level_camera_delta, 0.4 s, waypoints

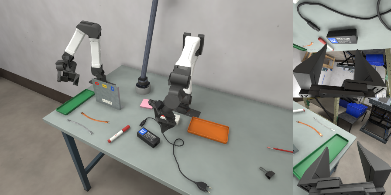R -478 574 936, 3 32 -95, -92 -35 -15, 75. L 64 602 607, -55 83 -8, 29 10 -95, 75. Camera 693, 0 59 80, 100 0 0

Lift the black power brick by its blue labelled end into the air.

L474506503488532465500
